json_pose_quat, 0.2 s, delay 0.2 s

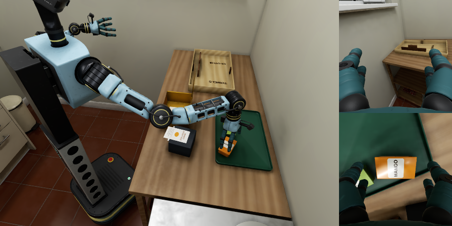R 423 -674 935, 2 -14 -99, -99 -15 0, 110, tips 19 -63 131, 19 63 131, -19 63 131, -19 -63 131. L 485 289 1192, 90 -43 -7, -44 -88 -20, 112, tips 19 66 131, 19 -66 131, -19 -66 131, -19 66 131. Base. Camera -221 -877 1679, 53 49 -69, 68 -73 0
{"right": {"position": [0.423, -0.674, 0.935], "rotation": [0.045, 0.756, -0.651, 0.053], "gripper": 0.110, "thumb": [0.019, -0.063, 0.131], "index": [0.019, 0.063, 0.131], "middle": [-0.019, 0.063, 0.131], "ring": [-0.019, -0.063, 0.131]}, "left": {"position": [0.485, 0.289, 1.192], "rotation": [0.082, 0.694, -0.233, 0.676], "gripper": 0.112, "thumb": [0.019, 0.066, 0.131], "index": [0.019, -0.066, 0.131], "middle": [-0.019, -0.066, 0.131], "ring": [-0.019, 0.066, 0.131]}, "base": [0.000, 0.000, 0.000]}

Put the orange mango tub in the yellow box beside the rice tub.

{"right": {"position": [0.422, -0.674, 0.926], "rotation": [0.046, 0.756, -0.651, 0.055]}, "left": {"position": [0.485, 0.290, 1.192], "rotation": [0.082, 0.693, -0.233, 0.677]}}
